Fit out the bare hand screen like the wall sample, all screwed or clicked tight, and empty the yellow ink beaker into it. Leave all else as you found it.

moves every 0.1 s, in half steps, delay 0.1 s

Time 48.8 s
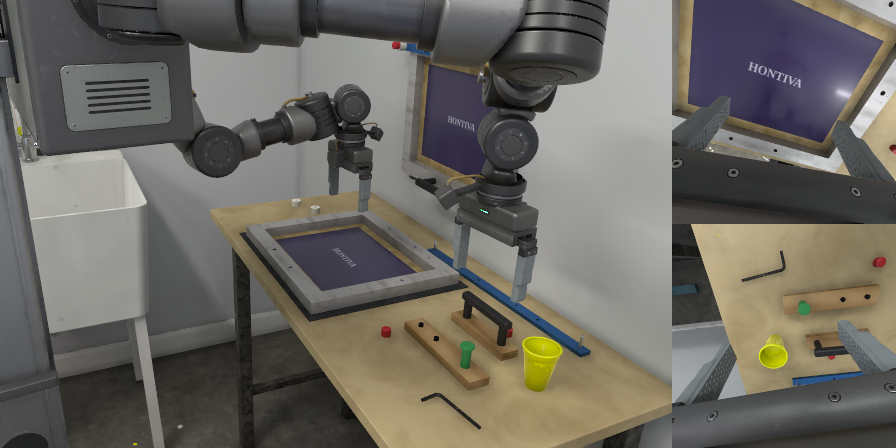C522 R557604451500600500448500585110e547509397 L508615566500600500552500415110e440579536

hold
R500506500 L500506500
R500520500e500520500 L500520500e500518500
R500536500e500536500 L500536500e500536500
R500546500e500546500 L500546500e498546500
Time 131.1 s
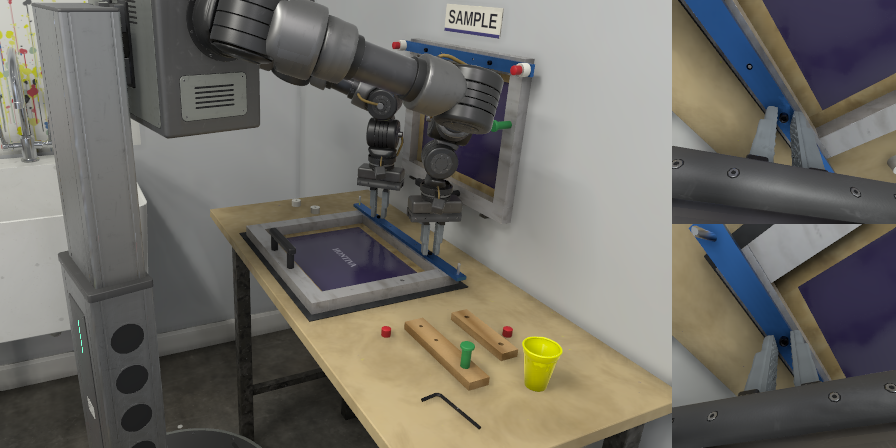C522 R555642559500600500402500478016e555546506 L530642614500600500403500525016e476545620

R500498500500390500500 L498500500500392500500
R500498500500392500500 L500498502500392500500
R500500500500394500500 L500500500500392500500
R500500500500392500500 L500500500500392500500
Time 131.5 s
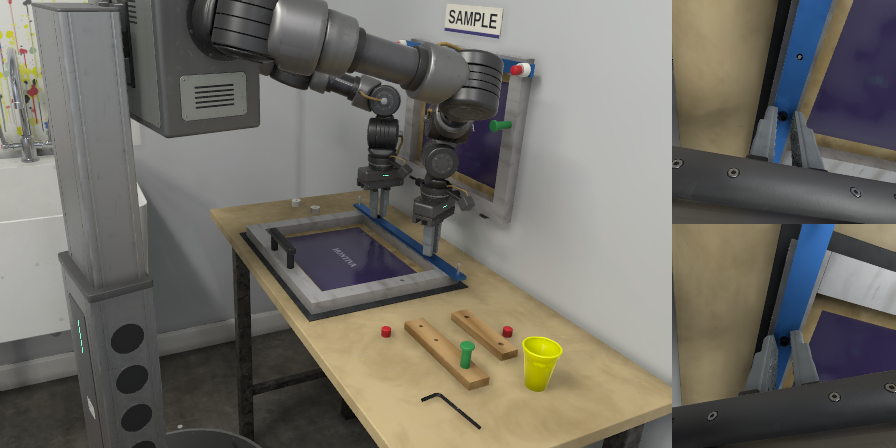C522 R555642560500600500448500414016e556540508 L529642614500600500415500447016e474548620

R498500500500392500500 L500500498500392500500
R498498500500392500500e502472514 L500500500500394500500
R500498500500392500500 L500498500500392500500
R500498500500394500500 L498500500500394500500
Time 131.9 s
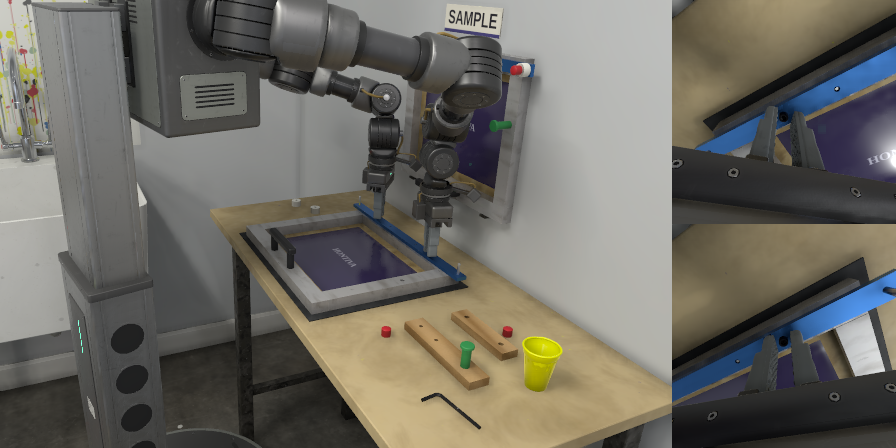C522 R555642560500600500526500404016e556535511 L529642614500600500479500402016e474551619

R500500500500392500500e501486508 L500500500500392498500
R500500500500398500500 L500500500500398498500
R500500500500436500500 L500500500500436500500
R500498500500476500500 L500498500500478500500
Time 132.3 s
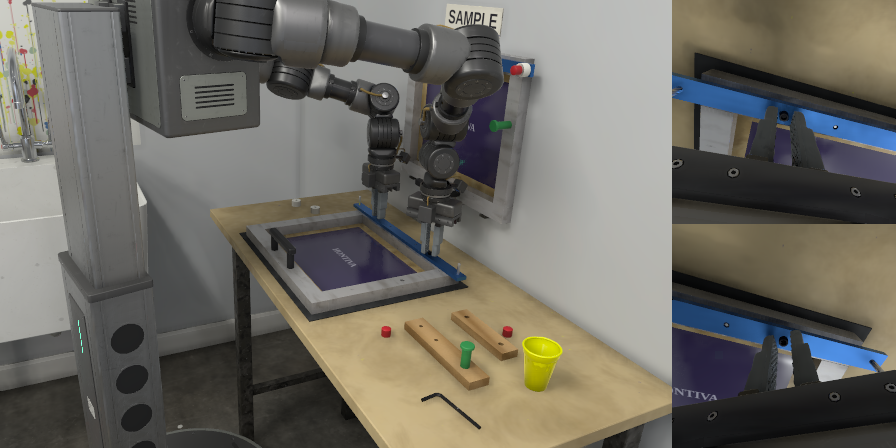C522 R555642560501600500585499447016e556532513 L529642613500600500551500414016e472554620

L500498500
R500500500500502500484 L500500500500500500484
hold
hold
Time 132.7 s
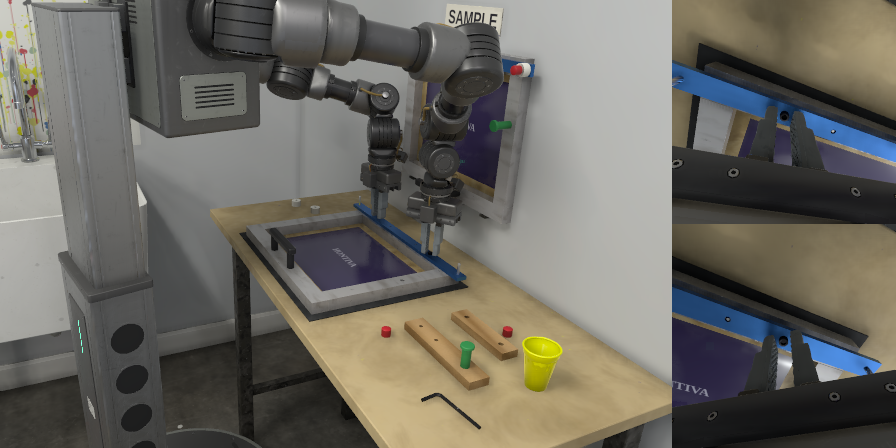C522 R555642559500600500587499450012e556531514 L529642614500600500555500417010e472554619

hold
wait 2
R500500500500544500500 L500500500500546500500
R500500500500588500500 L500500500500590500500
R500500500500606500500 L500500500500606500500
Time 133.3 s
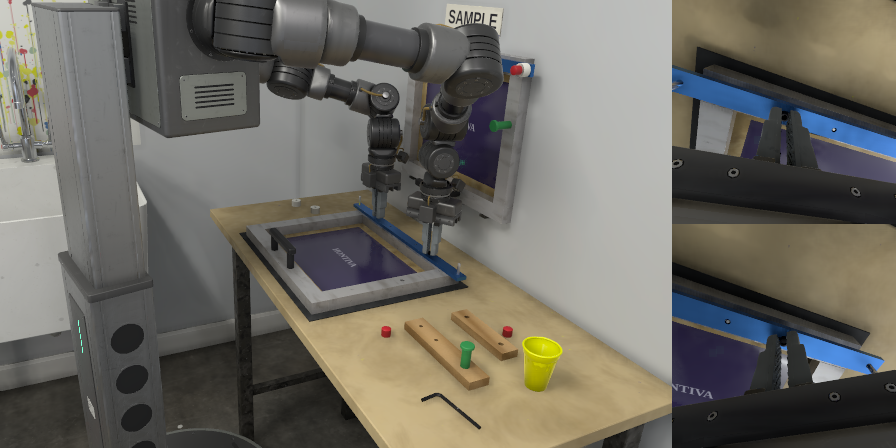C522 R555642560500600500580499440008e556532513 L529642614500600500544500410008e472553619

R500500500500608500500 L500500500500606500500e508482499
R500500500500608500500 L500500500500608500500
R500500500500608500500 L500500500502608500500
R500500500500608500500 L500500500502608500500
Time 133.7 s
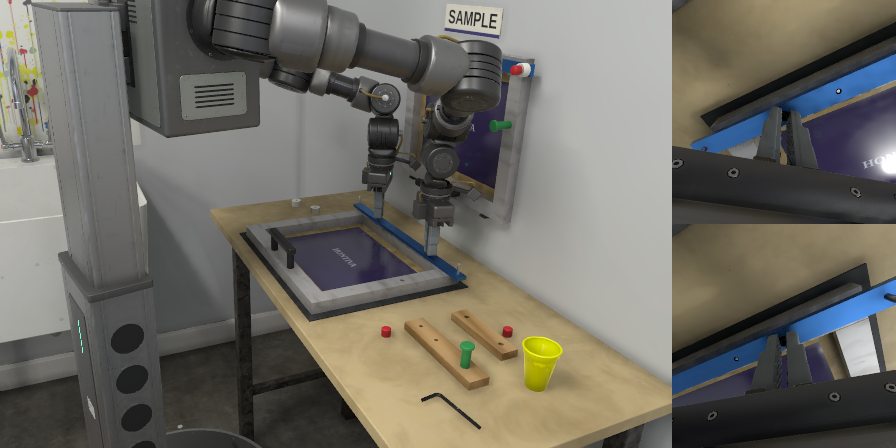C522 R555642560500600499513499401008e556538510 L529642614500600499467499406008e474550619

R500500500500608500500e498520489 L500500498500608500500
R500500500500608500500 L500500498500608500500
R500500500500606500500 L498500498500608500500
R500500500500606500500 L498500498500606500500
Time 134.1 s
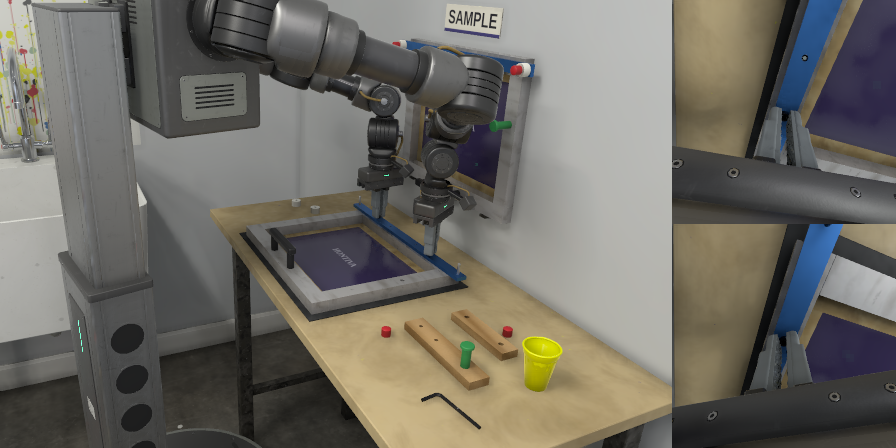C522 R555642559500600499437499423008e555543507 L529642614500600500408500460008e475548620

R500500500500608500500 L498500498500606500500
R500500500500608498500 L498500498500606500500
R500500500500608498500e495516495 L498500498502608500500
R500500500500608500500e498504500 L498500498502610500500
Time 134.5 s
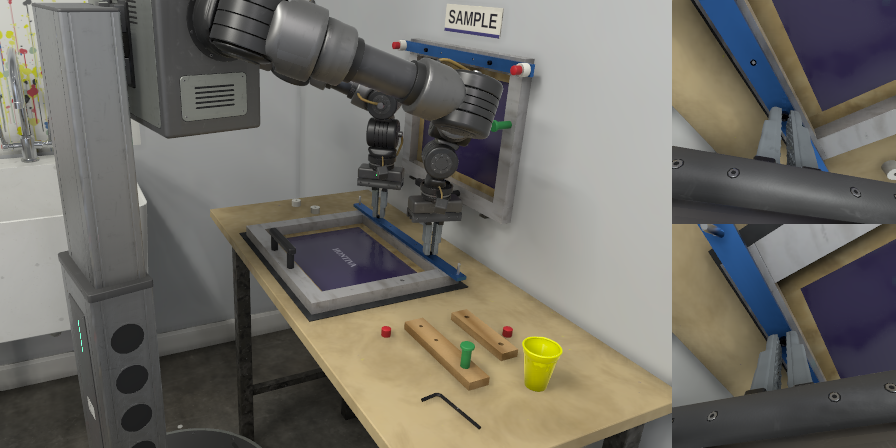C522 R555642559500600500400500491008e554548505 L530642614500600500407500537008e475545621

R500500500500600500510e500500500 L496500497500600502510
R500500500500562500508 L496500499500562502508
R500500500500522500500
L498498500500504500500
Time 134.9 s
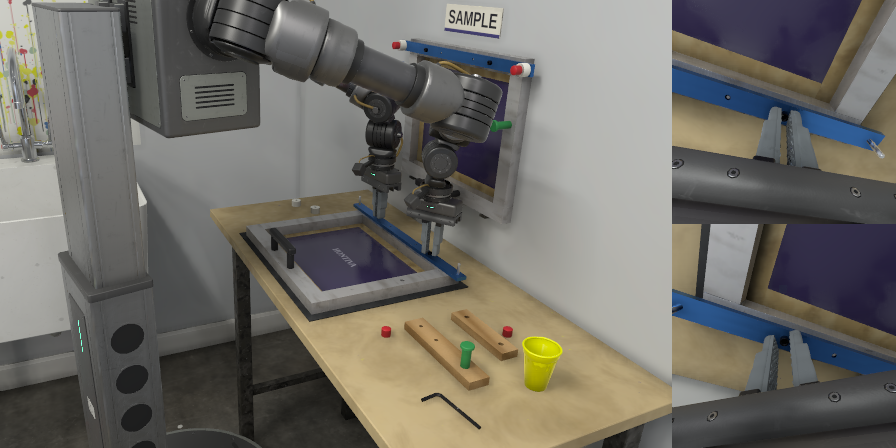C522 R555642560500600500416500555018e554549504 L529642614500600500451500587014e476541620

R498500500500492500500 L500498500500492500500
R498500500500456500500 L502500500500454500500
R500500500500416500500 L502500498500414500500
R500500502500396500500 L500500500500396500500
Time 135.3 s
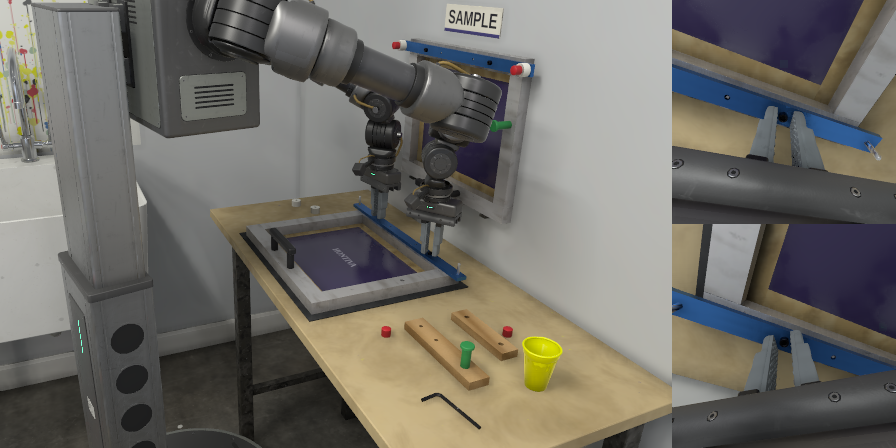C522 R555642559500600500411500545016e554549504 L529642614500600500440500580016e476542620

R500500500500392500500e506474511 L498500502500394500500
R500498502500392500500 L498500500500392500500
R498498500500392500500 L500498500500392500500
R498500500500392500500 L500500500500394500500
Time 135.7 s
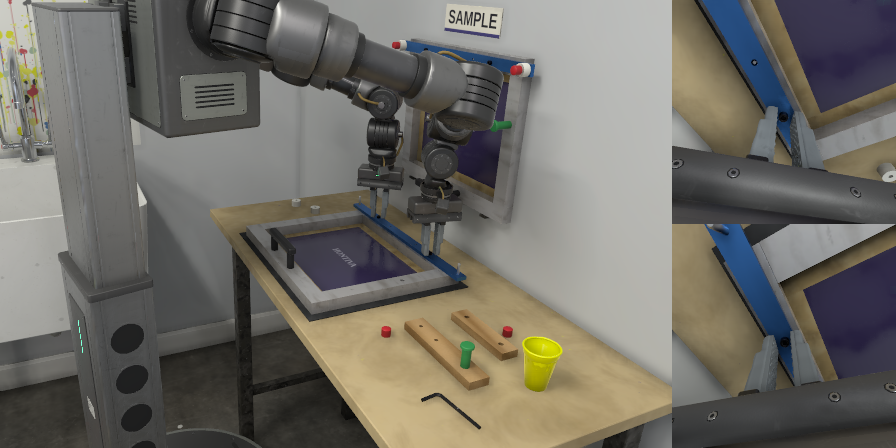C522 R555642560500600500405500468016e555544507 L529642614500600500401500514016e475546619

R500500500500392500500e504474513 L500500500500394500500
R500500500500394500500 L498500500500394500500
R500498500500394500500 L500498500500394500500
R500498500500392500500 L498500500500392500500
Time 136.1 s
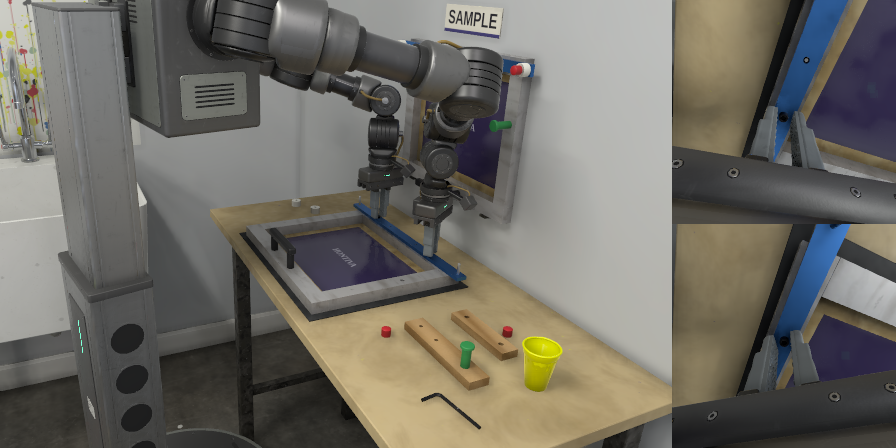C522 R555642559500600500457500410016e556539509 L530642614500600500421500439016e474549619

R500498500500392500500e502472514 L500500500500392500500
R500500500500392500500 L500500500500392500500
R500500500500392500500 L500500500500392500500
R500498500500394500500e501488504 L500500500500394500500
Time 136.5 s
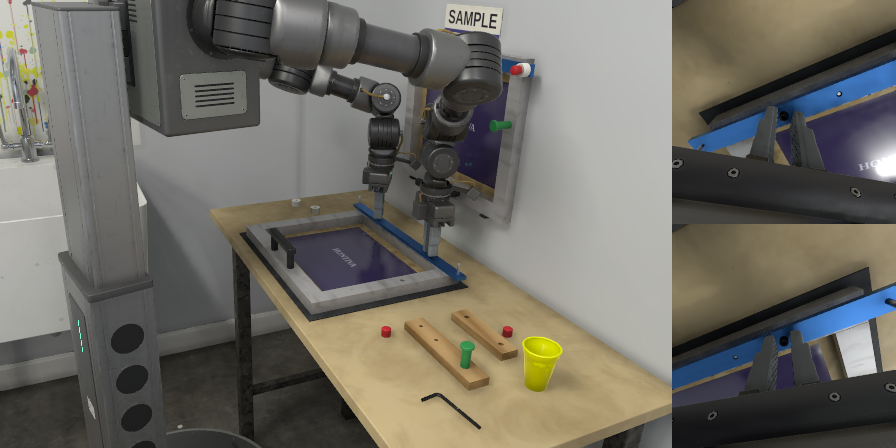C522 R555642560500600500536500407016e556533512 L529642613500600500490500400016e473551618

R498498500500400500500 L498500500500400500500
R500500500500436500500e500502498 L500500500500438500500
L502498500500478498500
L500498500
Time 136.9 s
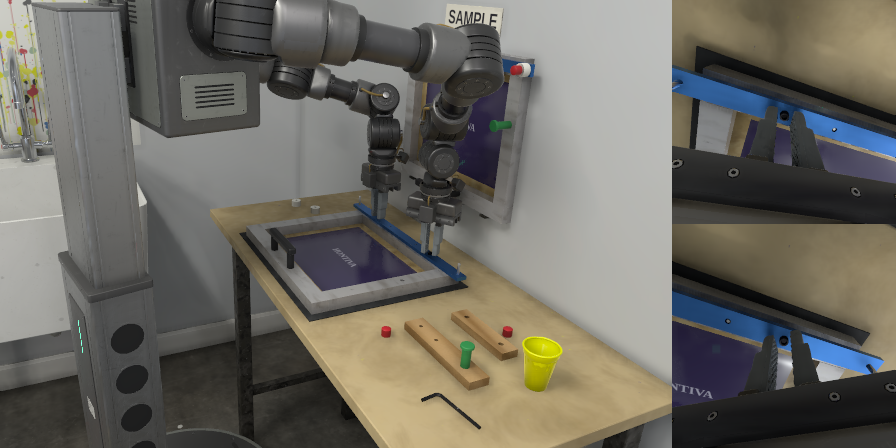C522 R555642560501600500586500449016e556532513 L529642614500600500554500416016e473553619

R500498500500500500484 L498500500500500500484
hold
L500500500
hold
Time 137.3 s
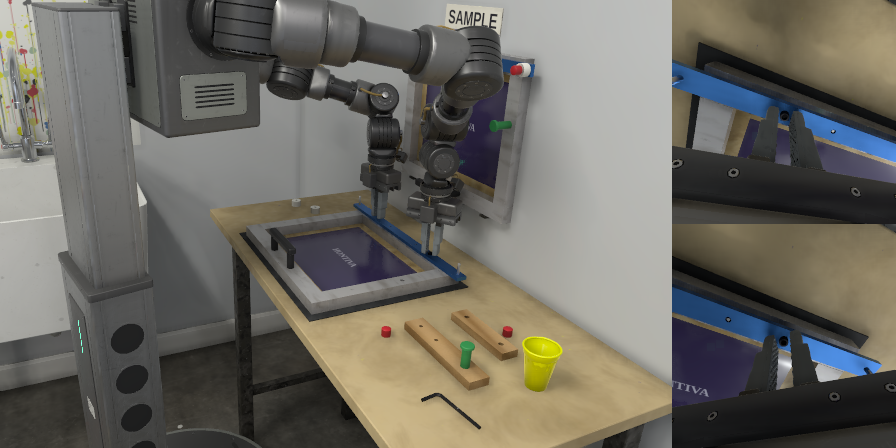C522 R555642560500600500587500451008e556532513 L529642613500600500555500417008e472554619

R500500500500508500500 L500498500500508500500
R500500500500546500500 L500500500500546500500
R500500500500584500500 L500500500502586500500
R500500500500604500500 L500500500502604500500
